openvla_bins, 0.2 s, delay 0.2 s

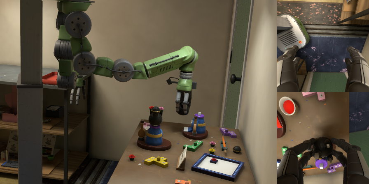R 212 80 1725, -6 97 23, 32 -20 92, 38, tips 19 -26 146, 18 28 146, -18 28 146, -18 -27 146. L -383 51 2304, -6 97 23, 16 -22 96, 126, tips 18 74 147, 18 -74 147, -18 -74 147, -18 74 147. Base. Camera 1385, 6 -97 -23

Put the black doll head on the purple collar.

139 120 122 132 56 112 48 128 128 128 128 128 128 128 128 128 128 128 128 128 128 128 128 128 128 255 128 128 128 128 128 128 128 128 128 128 128 128 128 128 128
